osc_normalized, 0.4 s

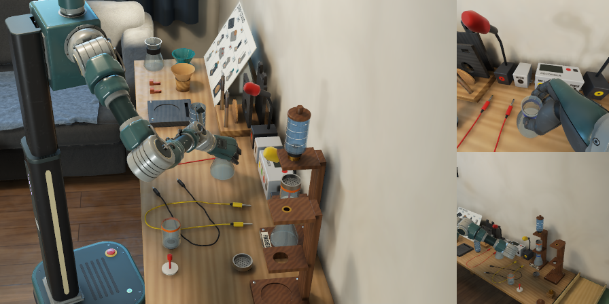R 464 -190 857, 23 53 -82, 91 -41 -1, 36, tips 15 20 124, 21 70 125, 4 71 125, -12 65 122, -28 90 109. Base. Camera -358 -1776 2175, 38 71 -59, 90 -44 4

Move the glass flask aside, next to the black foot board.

[-0.112, 0.297, 0.065, 0.010, -0.007, -0.014, 0.57, -0.001, -0.020, 0.012, 0.002, 0.008, 0.006, 0.000, 0.000, 0.000, 0.000, 0.000, 0.000, 0.000, 0.000, 0.000, 0.000, 0.000, 0.000]
